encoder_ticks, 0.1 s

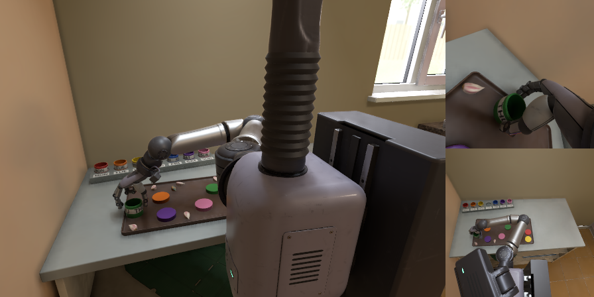R joints 86 119 87 131 -108 -50 26, 345 -388 39, 0 0 -100, 99 -14 0, 60, tips 12 3 104, 20 75 105, 6 76 105, -8 34 55. Torso joints 730. Base. Camera 193 301 461, -17 -92 -35, -98 18 0
3025,3407,3040,3539,817,1484,2343,60,12,3,104,20,75,105,6,76,105,-8,34,55,730,0,0,2048

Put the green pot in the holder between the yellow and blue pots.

3025,3406,3039,3537,817,1485,2343,48,12,9,104,20,69,105,6,71,105,-8,34,55,730,0,0,2048
